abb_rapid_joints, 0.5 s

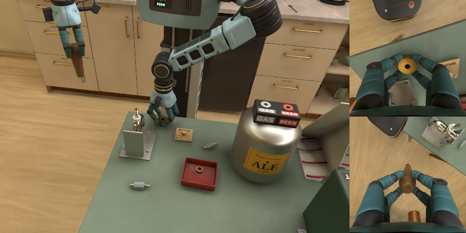R joints 94 48 -77 100 -84 105 -165, 475 -205 1108, 0 0 -100, 79 62 0, 11, tips 19 -14 130, 19 13 130, -19 12 130, -19 -13 130. L joints 94 17 -124 101 -93 57 164, 397 41 841, 0 0 -100, 18 98 0, 17, tips 19 16 131, 19 -17 131, -19 -15 131, -19 14 131. Torso joints 738. Camera 1074 232 1464, -74 -16 -65, -25 97 4
T_ROB_R: MoveAbsJ [94.2,48.2,-77.2,100.2,-84.3,104.8,-165.2], vmax, fine, tool0;
T_ROB_R: g_MoveTo 11.0;
T_ROB_R: Set_thumb [18.6,-14.2,130.0];
T_ROB_R: Set_index [18.6,13.0,129.9];
T_ROB_R: Set_middle [-18.6,11.8,130.2];
T_ROB_R: Set_ring [-18.6,-12.7,130.4];
T_ROB_L: MoveAbsJ [93.7,16.5,-123.9,101.0,-93.1,57.2,164.1], vmax, fine, tool0;
T_ROB_L: g_MoveTo 16.5;
T_ROB_L: Set_thumb [18.9,15.9,130.6];
T_ROB_L: Set_index [18.6,-16.8,130.9];
T_ROB_L: Set_middle [-18.6,-14.8,130.5];
T_ROB_L: Set_ring [-18.6,13.8,130.9];
Set_torso [738.4];

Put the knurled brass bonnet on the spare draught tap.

T_ROB_R: MoveAbsJ [94.2,48.2,-77.2,100.3,-84.3,104.8,-165.2], vmax, fine, tool0;
T_ROB_R: g_MoveTo 0.3;
T_ROB_R: Set_thumb [17.7,-5.4,126.9];
T_ROB_R: Set_index [22.6,-1.0,123.0];
T_ROB_R: Set_middle [-13.6,-0.2,125.1];
T_ROB_R: Set_ring [-14.1,0.2,125.3];
T_ROB_L: MoveAbsJ [96.9,18.1,-121.8,103.6,-90.5,59.8,163.8], vmax, fine, tool0;
T_ROB_L: g_MoveTo 1.0;
T_ROB_L: Set_thumb [18.9,7.9,127.5];
T_ROB_L: Set_index [18.6,-2.3,125.5];
T_ROB_L: Set_middle [-18.6,-2.9,125.7];
T_ROB_L: Set_ring [-18.6,-1.2,124.9];
